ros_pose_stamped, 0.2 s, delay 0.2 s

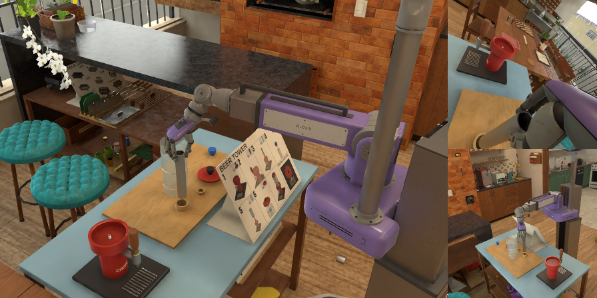R 584 305 247, 0 0 -100, 27 96 0, 26, tips 15 26 122, 22 66 123, 4 68 123, -13 61 119, -28 63 108. Base. Camera -422 1083 1096, 60 -59 -54, -70 -72 1
pose: {position: {x: 0.5843, y: 0.3051, z: 0.2466}, orientation: {x: -0.137, y: -0.991, z: 0.001, w: 0.002}}
gripper: {position: 0.0262}
thumb: {thumb_x: 0.0146, thumb_y: 0.0260, thumb_z: 0.1216}
index: {index_x: 0.0218, index_y: 0.0665, index_z: 0.1231}
middle: {middle_x: 0.0044, middle_y: 0.0680, middle_z: 0.1232}
ring: {ring_x: -0.0128, ring_y: 0.0608, ring_z: 0.1194}
little: {little_x: -0.0277, little_y: 0.0630, little_z: 0.1080}
base: {forward: 0.0000, left: 0.0000, turn_left: 0.000}

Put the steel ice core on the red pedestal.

pose: {position: {x: 0.5855, y: 0.3176, z: 0.2670}, orientation: {x: -0.115, y: -0.993, z: 0.001, w: 0.003}}
gripper: {position: 0.0117}
thumb: {thumb_x: 0.0169, thumb_y: 0.0460, thumb_z: 0.1141}
index: {index_x: 0.0208, index_y: 0.0526, index_z: 0.1198}
middle: {middle_x: 0.0048, middle_y: 0.0586, middle_z: 0.1201}
ring: {ring_x: -0.0128, ring_y: 0.0607, ring_z: 0.1195}
little: {little_x: -0.0277, little_y: 0.0629, little_z: 0.1080}
